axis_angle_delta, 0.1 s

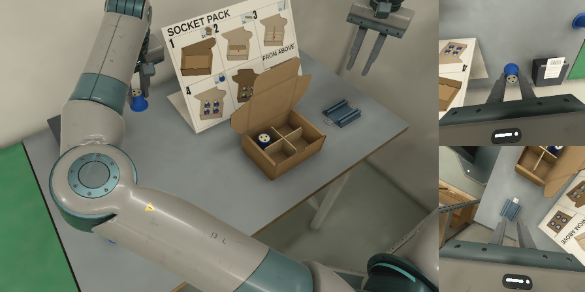R 493 -236 182, 0 0 -100, 94 35 0, 30. L 754 288 152, 27 3 -96, -7 100 1, 33. Base. Camera 136 455 694, 52 -36 -78, -56 -83 0

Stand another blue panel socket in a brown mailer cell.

right position: 0.0 0.0 0.0
left position: -7.0 -3.1 0.2; rotation: -0.46 0.82 -0.34 1.0; gripper: 2.2
base: 0.0 0.0 0.0
